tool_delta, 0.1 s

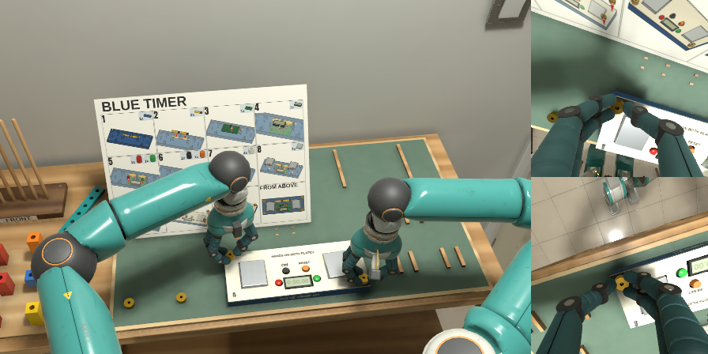R 202 935 583, -3 100 0, -99 -3 13, 8, tips 0 -12 146, 12 13 147, -12 12 146. L -62 935 637, -3 100 -1, 93 3 37, 8, tips 0 13 145, 12 -12 146, -12 -13 147. Base. Camera 985, 1 74 67, 100 -1 0

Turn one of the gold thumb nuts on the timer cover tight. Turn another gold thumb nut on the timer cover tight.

R501500500500499558492t500514494i500488496m500491496 L499499500500501557492t500489495i500507497m500509496 B500500500
